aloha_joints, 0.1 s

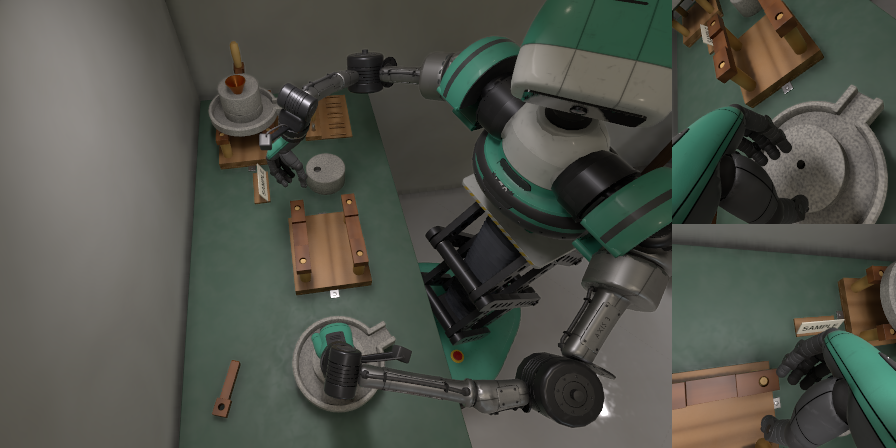R joints 58 58 -38 110 64 -110 93, 473 -280 234, -18 39 -90, 51 -75 -42, 42, tips 15 18 124, 21 75 126, 4 75 125, -12 76 122, -27 78 110. L joints 73 31 -64 70 95 -86 -70, 537 117 132, 1 14 -99, 26 96 14, 46, tips 15 -15 124, 21 -76 125, 4 -77 125, -13 -76 122, -27 -78 109. Torso joints 259. Base. Camera 653 325 976, -24 -50 -83, -90 44 0
[1.267, 0.537, -1.123, 1.228, 1.649, -1.504, -1.224, 0.48, 0.015, -0.015, 0.124, 0.021, -0.076, 0.125, 0.004, -0.077, 0.125, -0.013, -0.076, 0.122, -0.027, -0.078, 0.109, 1.014, 1.011, -0.659, 1.913, 1.113, -1.928, 1.622, 0.44, 0.015, 0.018, 0.124, 0.021, 0.075, 0.126, 0.004, 0.075, 0.125, -0.012, 0.076, 0.122, -0.027, 0.078, 0.110, 0.259, 0.000, 0.000, 0.000]

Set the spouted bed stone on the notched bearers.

[1.258, 0.585, -1.124, 1.310, 1.608, -1.443, -1.044, 0.30, 0.016, -0.034, 0.121, 0.021, -0.066, 0.123, 0.004, -0.071, 0.124, -0.013, -0.076, 0.122, -0.027, -0.078, 0.109, 1.150, 0.923, -0.838, 1.859, 1.178, -1.896, 1.851, 0.43, 0.015, 0.019, 0.124, 0.021, 0.075, 0.126, 0.004, 0.075, 0.125, -0.012, 0.076, 0.122, -0.027, 0.078, 0.110, 0.258, 0.000, 0.000, 0.000]
